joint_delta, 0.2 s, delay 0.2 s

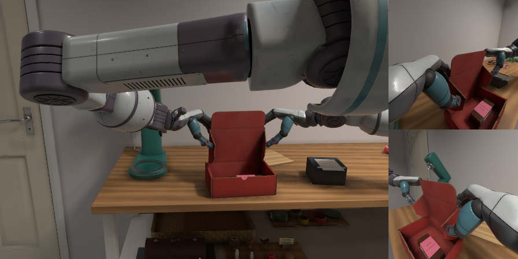R joints 67 35 -81 113 26 -29 76, 589 168 185, 1 66 -75, 82 43 39, 49, tips 21 23 153, 30 93 154, 6 92 155. L joints 52 85 -68 106 165 -25 -61, 574 366 187, 11 -65 -75, -87 31 -39, 49, tips 22 -23 152, 30 -92 154, 6 -92 155. Torso joints 563. Base. Camera -495 439 506, 97 -1 -26, -1 -100 -1

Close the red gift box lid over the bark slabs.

R471501515513456495500499t500501500i500498501m500499500 L285498712513505509462492t500495500i500503500m500503499 B500500500
